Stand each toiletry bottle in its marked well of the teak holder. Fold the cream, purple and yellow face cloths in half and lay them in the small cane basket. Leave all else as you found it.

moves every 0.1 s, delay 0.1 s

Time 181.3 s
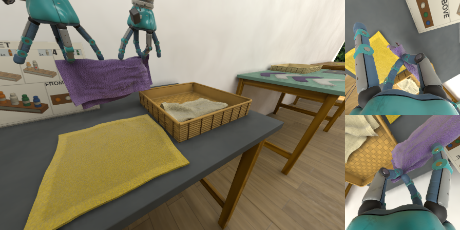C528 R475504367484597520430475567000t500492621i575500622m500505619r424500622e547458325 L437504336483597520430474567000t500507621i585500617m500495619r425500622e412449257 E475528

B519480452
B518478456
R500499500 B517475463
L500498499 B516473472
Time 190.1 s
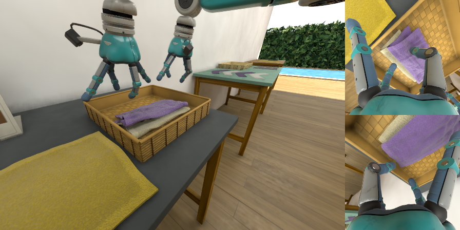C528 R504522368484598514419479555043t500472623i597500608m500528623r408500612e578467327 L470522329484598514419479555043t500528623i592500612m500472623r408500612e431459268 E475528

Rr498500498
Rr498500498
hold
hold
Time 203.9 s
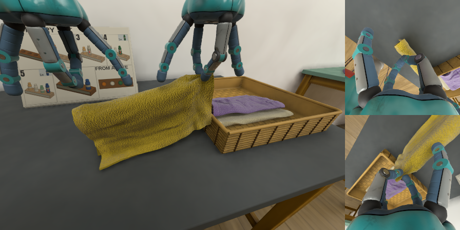C532 R516509306500600500471500596001t500493621i575500622m500508620r420500621e586456284 L466509297500600501470499596000t500505620i575500622m500499617r424500622e395441295 E510532

R521470525505499502500 L521470524505499501500t500506503i506500497m500490506r495500497
R530485534507499502500 L530485533507499502500t500502503i521500487m500495506r479500487
R535495539509499501500 L534495538509499502500t500500503
R536499541509499501500m500466467e519501494 L534499540509499502500t500497501m500499503
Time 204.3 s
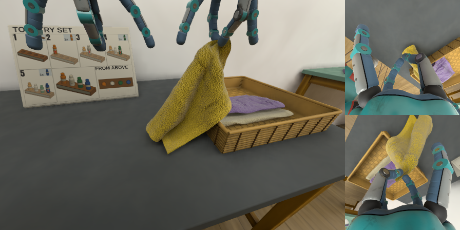C532 R528501320498599510469490595001t500493621i575500622m500508620r420500621e594454281 L477501310498599510469490595000t500507623i591500613m500494622r410500613e407437299 E510532

R535499542509500502500e519502493 L534499540509499502500t500495500m500503501
R533499539509500502500e515504495 L533499537509499501500t500490494i501500499m500513492r499500499
R520500523 L520499521t500479484i498500502m500529476r504500503
R506499506502499500500 L505498506502500500500t500480485i494500505m500528477r505500504
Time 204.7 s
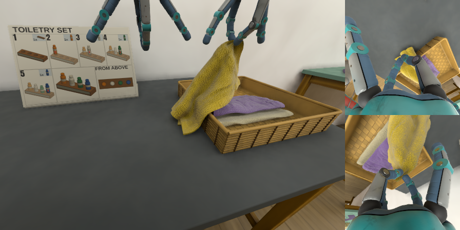C533 R540502336495598520469480593001t500493621i575500622m500508620r420500621e599455279 L490502325495598520468479593000t500504622i595500610m500496622r405500610e421438304 E510532

L498498499t500487492m500519487r505500504
Lt500495497i494500504m500508495r505500504
Lt500499499i495500504m500503498r505500504
Li495500503m500502498r506500504
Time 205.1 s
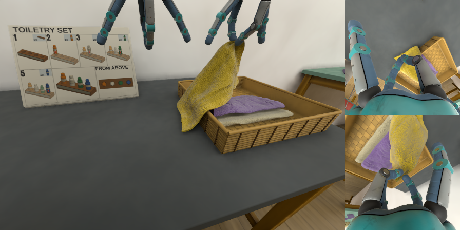C532 R540502336495598521468479592001t500493621i575500622m500508620r420500621e600455279 L490501325495598521468479593000t500504623i588500615m500495623r411500614e421438304 E510532

Lt500499498
Li499500500r502500501
Li499500500
Lt500498499i501500500
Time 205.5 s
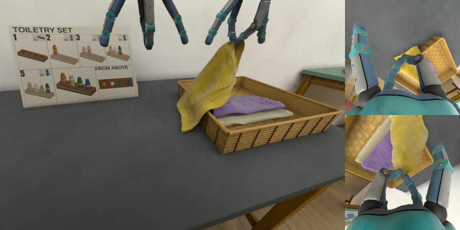C532 R540502336495598521468479592001t500493621i575500622m500508620r420500621e600455279 L490501325495598521468479592000t500505622i585500617m500495622r415500617e421438304 E510532

hold
Li501500500r499500499
Li502500498
Li504500497
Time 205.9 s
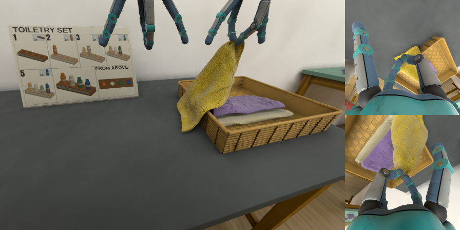C532 R540502336495598521468479592001t500493621i575500622m500508620r420500621e600455279 L490501325495598521468479593000t500505622i587500616m500495622r415500616e421438304 E510532

hold
hold
hold
hold
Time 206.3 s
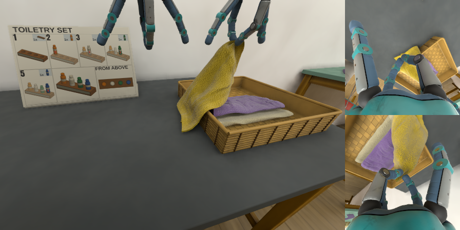C532 R540502336495598521468479592001t500493621i575500622m500508620r420500621e600455279 L490501325495598521468479592000t500505622i590500614m500495622r414500616e421438304 E510532

hold
hold
R493491496498499501500 L492499495t500500499m500501500r499500500
R485483492496499502500 L482500490t500510501i503500497m500490501r495500497
R477475489494498502500 L473500485t500521501i506500495m500479501r493500495
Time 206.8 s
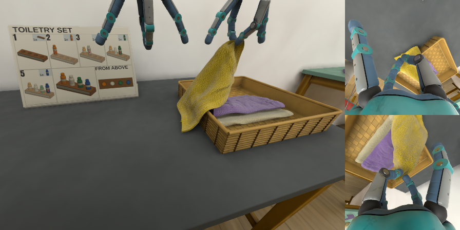C532 R538500335494598519468481593001t500493621i575500622m500508620r420500621e598453280 L488502324495598521468479592000t500506622i590500614m500494622r413500616e417438303 E510532

R472472487492498503500 L468501481t500522501m500477501r492500493
R471469486491498503500 L466501481i506500495
R471470486491498503500 L466501481
R470471485492498503500 L465501480t500502500r498500499
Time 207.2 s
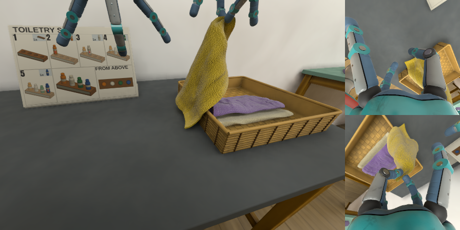C532 R527488329490599506466491594001t500493621i575500622m500508620r420500621e587448282 L474503317496598521468479592042t500528623i595500610m500473623r405500609e403438298 E510532

R468475484492498504500 L465502480m500499500
R465480483494498505500 L464503480497499501500
R464487482497499506500 L463504481495499502500t500499500m500501500
R463493481498500507500e486498501 L463504481494499502500
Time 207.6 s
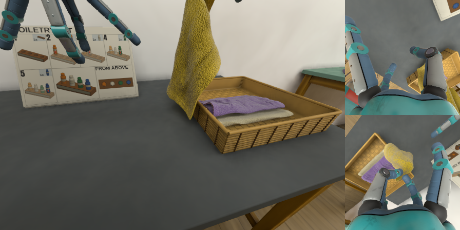C532 R512479322484599496464498593001t500493621i575500622m500507620r420500620e577446283 L458504308495598519468481593045t500529623i596500609m500471623r404500608e389439290 E510532

R463496481498500507500e486499501 L463504481494499502500
R462497480498500507500 L463505481494499502500
R461497480498500508500 L464505481494498502500
R462498481498500508500 L464505481494498503500
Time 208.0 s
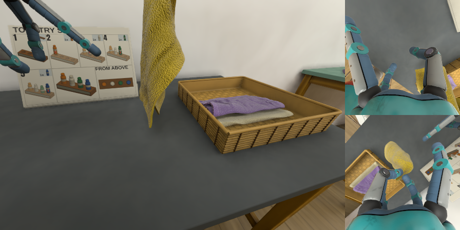C532 R496478314474596493464497593001t500493621i575500622m500507620r420500620e570446284 L442507300492599510467488594043t500528623i596500609m500472623r404500609e376441278 E510532

R464498482499500507500 L465505482494499503500
R473497486499500505500 L475503487496499501500
R484498491 L485501492497499501500
R490499494499500502500 L490500495498500501500
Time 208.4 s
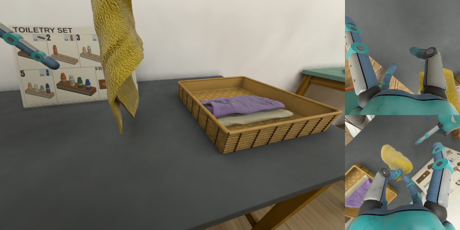C532 R482477307466594491465496593001t500493621i575500622m500507620r420500620e565447284 L430509294489599503465494593043t500528623i596500609m500472623r404500609e368443268 E510532

R491499495500500503500 L491500495
R490498494500500502500 L490500495499500501500e497496490
R490498494499500502500 L490500495498500501500e500489490
R490498495 L490500495498499501500e500486488
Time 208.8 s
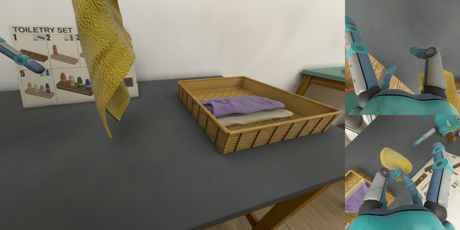C532 R477477305463592491465495593001t500493621i575500622m500507620r420500620e562448284 L425510292487599500465495594043t500528623i596500609m500472623r404500609e367441263 E510532

R488498494500500502500 L488501494498499500500e500488486
R484498491500500503500 L486501492498499500500e497493484
R488498493 L489501493e496499488
R495499497 L495500496499500501500
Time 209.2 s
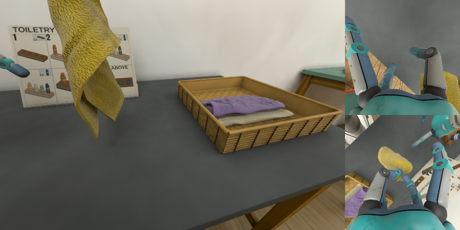C532 R472477302460591490465495593001t500493621i575500622m500507620r420500620e559448284 L420511290487599497464498593043t500528623i596500609m500472623r404500609e365438257 E510532

hold
L500499499
hold
L499499499
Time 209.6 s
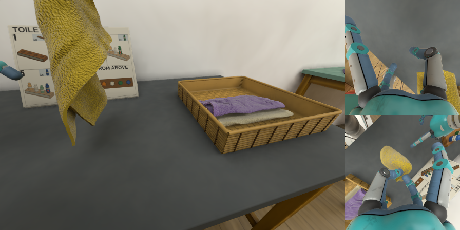C532 R471477302460591490465495593001t500493621i575500622m500507620r419500620e559448284 L419511289486599496464498593043t500528623i596500609m500472623r404500609e365438257 E510532

hold
hold
hold
hold
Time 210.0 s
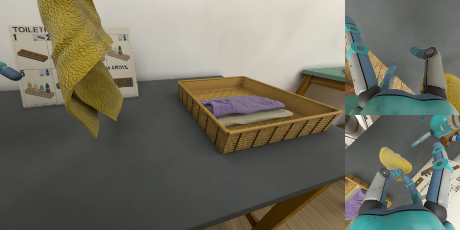C532 R471477302460591490465495593001t500493621i575500622m500507620r419500620e559448284 L419511289486599496464498593043t500528623i596500609m500472623r404500609e365438257 E510532

hold
hold
hold
hold
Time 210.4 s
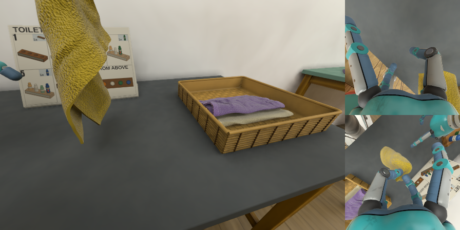C532 R471477302460591490465495593001t500493621i575500622m500507620r419500620e559448284 L419511289486599496464498593043t500528623i596500609m500472623r404500609e365438257 E510532

hold
hold
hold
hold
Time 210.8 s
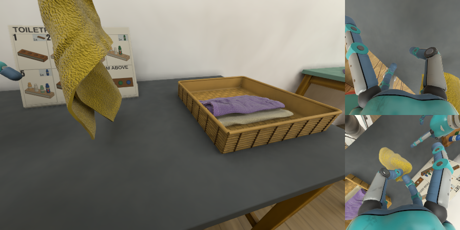C532 R471477302460591490465495593001t500493621i575500622m500507620r419500620e559448284 L419511289486599496464498593043t500528623i596500609m500472623r404500609e365438257 E510532

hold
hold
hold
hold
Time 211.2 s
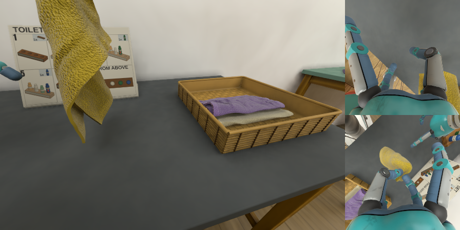C532 R471477302460591490465495593001t500493621i575500622m500507620r419500620e559448284 L419511289486599496464498593043t500528623i596500609m500472623r404500609e365438257 E510532

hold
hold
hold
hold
